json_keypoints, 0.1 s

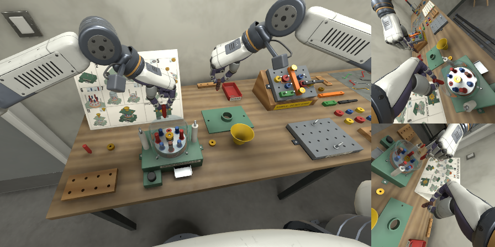R 538 -206 247, 35 -9 -93, 18 98 -2, 1, tips 15 36 124, 17 59 125, 7 45 63, -10 42 56, -22 42 51. L 477 -12 217, 11 2 -99, -10 100 1, 2, tips 15 -34 124, 16 -57 125, 7 -45 63, -10 -42 56, -22 -42 51. Base. Head -10 49. Camera 127 -15 523, 65 -12 -75, -18 -98 0
{"right": {"points": [496.5, -195.2, 358.7, 536.3, -215.8, 246.9, 540.1, -195.2, 246.4], "thumb": [15.2, 36.0, 123.7], "index": [17.1, 59.1, 124.8], "middle": [6.6, 44.8, 63.0], "ring": [-10.4, 42.4, 56.0], "little": [-21.8, 41.5, 50.9]}, "left": {"points": [464.0, -14.3, 335.9, 475.8, -1.0, 216.8, 477.9, -22.8, 216.6], "thumb": [15.3, -34.0, 123.9], "index": [15.9, -57.0, 125.5], "middle": [6.6, -44.8, 62.8], "ring": [-10.4, -42.1, 56.0], "little": [-21.9, -41.6, 51.3]}, "base": [0.0, 0.0, 0.000], "head": [-0.183, 0.849]}

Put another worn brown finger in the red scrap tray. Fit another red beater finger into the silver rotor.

{"right": {"points": [521.7, -241.5, 347.6, 568.6, -264.6, 239.1, 572.8, -245.0, 238.6], "thumb": [17.9, 50.9, 118.6], "index": [18.8, 44.6, 119.3], "middle": [6.6, 44.8, 62.9], "ring": [-10.2, 42.3, 56.1], "little": [-21.1, 40.7, 51.5]}, "left": {"points": [468.1, -19.1, 289.3, 481.3, -7.6, 170.1, 482.2, -27.6, 170.0], "thumb": [17.1, -49.6, 118.5], "index": [19.0, -40.6, 119.4], "middle": [6.5, -44.7, 62.6], "ring": [-10.6, -42.3, 55.6], "little": [-21.3, -40.8, 51.5]}, "base": [0.0, 0.1, 0.000], "head": [-0.185, 0.849]}
